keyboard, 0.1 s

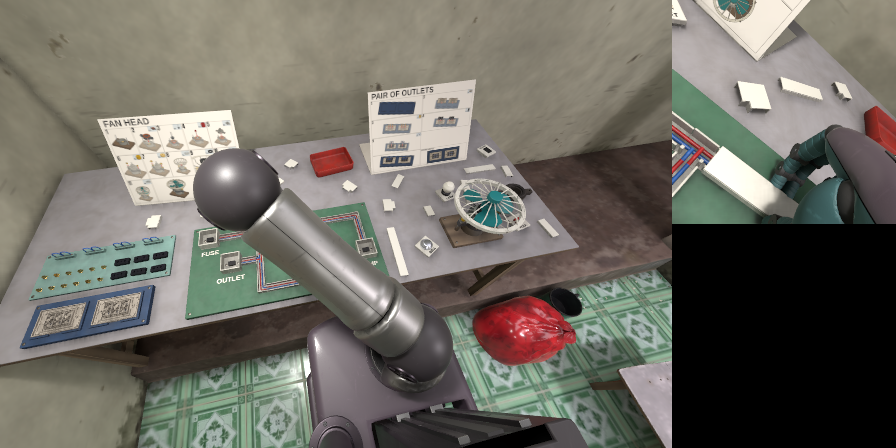R -177 754 495, 1 100 0, -27 0 96, 20, tips 14 25 125, 22 60 124, 7 59 125, -10 43 56, -22 42 51. Base. Camera 1608, 0 84 55, 100 0 0

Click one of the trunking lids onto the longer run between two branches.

> x15 thumb -3 -12 11 index 1 6 4 middle 0 6 5
